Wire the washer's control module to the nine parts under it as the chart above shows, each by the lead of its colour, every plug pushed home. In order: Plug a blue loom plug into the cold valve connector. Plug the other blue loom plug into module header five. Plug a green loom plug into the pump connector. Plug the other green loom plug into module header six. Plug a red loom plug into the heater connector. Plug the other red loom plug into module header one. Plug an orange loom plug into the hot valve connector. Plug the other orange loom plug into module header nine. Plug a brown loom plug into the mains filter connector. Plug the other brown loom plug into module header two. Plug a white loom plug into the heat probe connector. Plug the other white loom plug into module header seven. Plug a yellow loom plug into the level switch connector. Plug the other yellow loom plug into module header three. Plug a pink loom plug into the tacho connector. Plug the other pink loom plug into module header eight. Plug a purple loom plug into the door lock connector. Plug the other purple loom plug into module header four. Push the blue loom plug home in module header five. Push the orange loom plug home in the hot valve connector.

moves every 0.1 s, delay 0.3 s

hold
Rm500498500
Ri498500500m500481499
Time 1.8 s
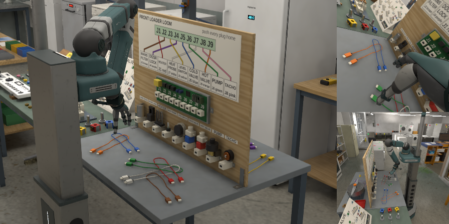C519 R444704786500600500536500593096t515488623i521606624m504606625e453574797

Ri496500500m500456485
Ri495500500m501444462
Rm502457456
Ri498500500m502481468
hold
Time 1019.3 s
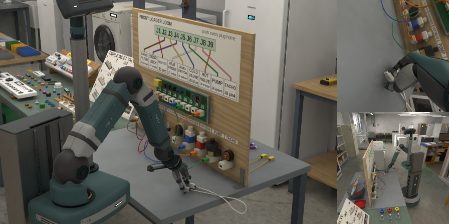C519 R515743713531595489533500594018t515524624i515570625m507543574e464614660

hold
Rt501505500i500496500
hold
Rt500505500
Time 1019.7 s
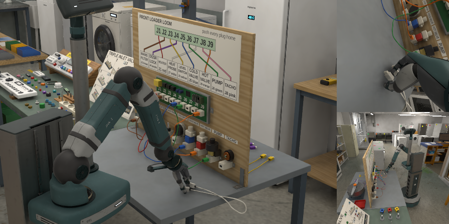C519 R515743713531595489533500594018t515524624i515570625m507543574e464614660

Rt500504500i500496500
Rt500504500i500496500
Rt500504500i500496500
Rt500504500i500496500
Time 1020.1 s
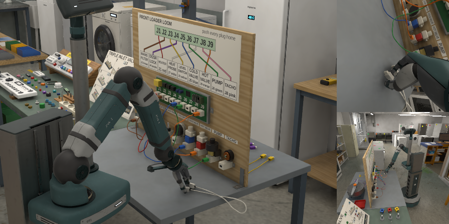C519 R515743713531595489533500594012t515528624i516567625m507543574e464614660

Rt500504500i500496500
Rt500504500i500496500
Rt500504500i501496500
Rt500501499i500498499
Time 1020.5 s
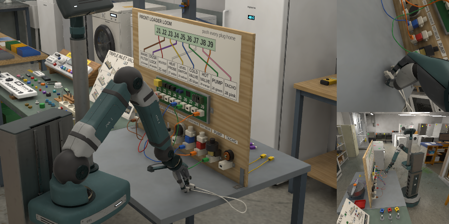C519 R515743713531595489533500594005t515533624i516562625m507543574e464614660

Rt500505498i501495498m500500499
Rt501509497i501491497m500500497
Rt501510497
Ri501491497m500500497
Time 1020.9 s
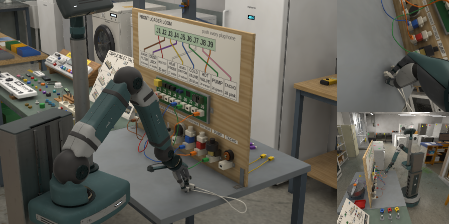C519 R515743713531595489533500594002t515535624i516560625m507543574e464614660

Rm500500497
Rm500500497
Rm500500497
hold
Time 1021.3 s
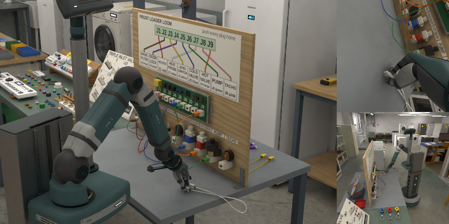C519 R515743713531595489533500594000t516536624i516559625m507543571e464614660

R500498499m500500497
R499493497
R498487495499501501500
R494485495493500507500m500501497
R489485495486499513500
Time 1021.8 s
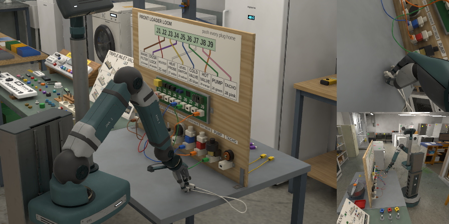C519 R515743713531595489533500594001t516536624i516559625m507543567e464614659

R486489497481499517500
R485492498479499519500
R485494498478498519500
R485496498478498519500
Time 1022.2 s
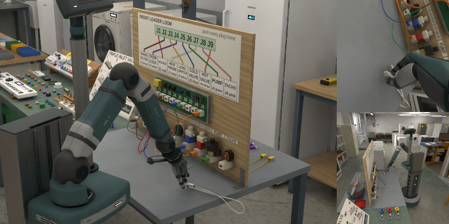C519 R512737711521595479532513594001t516536624i516559625m507544564e461610656

R485501498478498518500
R486507498478499518500
R488514497480499516500
R490518497483499514500
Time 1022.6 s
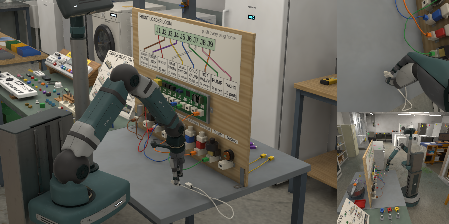C519 R505734709496587450521549584001t516536624i516559625m507545563e462614661

R494516497489499508500
R498512498496500503500
R499506499
R500502500
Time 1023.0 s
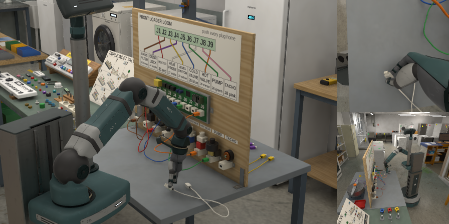C519 R499737707480568430506573569001t516536624i516559625m507545563e468629670

hold
hold
R500499499t500507498i501493498
Rt500502499i500498499
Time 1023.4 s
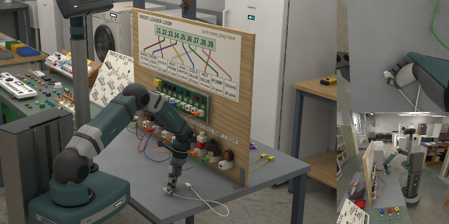C519 R498741707477562425502577564001t516536624i516559625m507545563e469633672

R500498500t500499500i500501500
R500498500t500497500i500503500
R500498500t500495500i500505500
R500498500t500489500i500510500m500501503
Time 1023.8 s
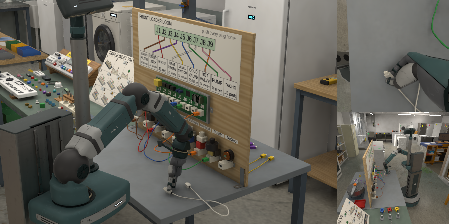C519 R498741706477562425502577564002t515535624i516560625m507545563e469632672

R500498500t500491500m500499504
R500498500i500505500m500498508
Rm499499508
hold
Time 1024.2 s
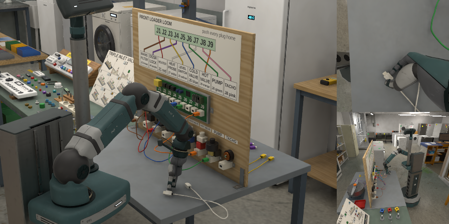C519 R498741707477562425502577564013t515528624i516567625m507545564e469632672

Ri499502501m500501503
Rm500500502
R500498500
R500487502501500499500
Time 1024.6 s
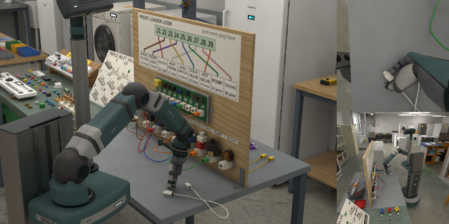C519 R498740707477562425502577564017t515524624i516569625m506543573e469632672

R500476504503501497500
R497473501510503491500i500499499
R493477495517505486500
R491480491520507484500i500499500
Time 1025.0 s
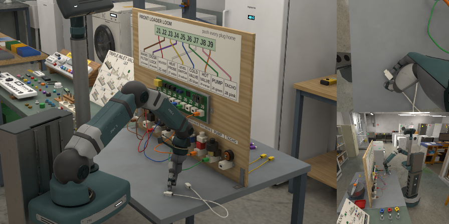C519 R498736707477564426503576565018t515524624i515571626m506543574e468630671

R491482490521508484500
R492483490522507484500
R492484490523507484500
R491485491523507485500
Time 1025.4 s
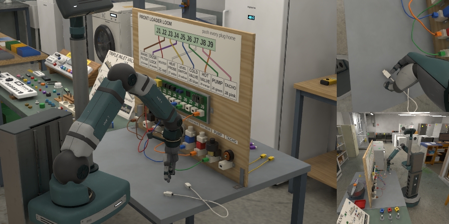C519 R496728706487583446523555580018t515524624i515570625m506543574e459612661

R491486491522506487500
R493489493518505489500
R495492494513503492500
R497496497507502496500
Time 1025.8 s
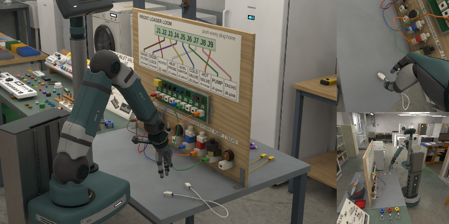C519 R493721703505597477541519589018t515524624i515570626m506543574e447597646

hold
R500500501500500500500
hold
R501502500
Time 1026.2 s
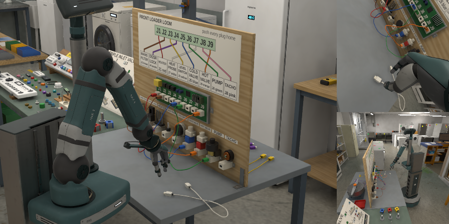C519 R491718702514599493546500589018t515524624i515570626m506543574e442593639

R504512502499497498500
R508523505498494495500
R511532507497492494500
R511537507497492494500
